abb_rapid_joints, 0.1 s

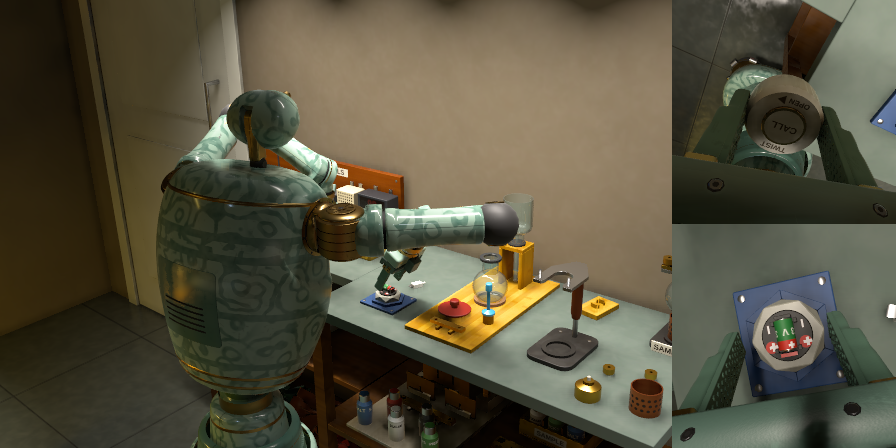R joints 104 53 -111 125 -105 51 -31, 418 -117 65, 3 50 -86, 100 -7 -1, 65. L joints 125 25 -115 121 124 -80 121, 401 85 121, -1 1 -100, 15 -99 -2, 52. Torso joints 239. Base. Camera -1014 -1181 929, 71 61 -37, 64 -77 -5
T_ROB_R: MoveAbsJ [104.5,53.2,-111.5,125.2,-104.7,51.4,-31.3], vmax, fine, tool0;
T_ROB_R: g_MoveTo 65.1;
T_ROB_L: MoveAbsJ [125.0,24.7,-115.5,121.4,123.6,-79.7,120.9], vmax, fine, tool0;
T_ROB_L: g_MoveTo 52.3;
Set_torso [238.9];
Set_base [0.0,0.0,0.0];

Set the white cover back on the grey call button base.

T_ROB_R: MoveAbsJ [109.0,59.4,-110.1,126.4,-98.0,56.5,-40.1], vmax, fine, tool0;
T_ROB_R: g_MoveTo 74.8;
T_ROB_L: MoveAbsJ [122.4,13.6,-112.5,112.9,125.1,-79.4,123.9], vmax, fine, tool0;
T_ROB_L: g_MoveTo 42.4;
Set_base [-0.1,0.0,0.0];
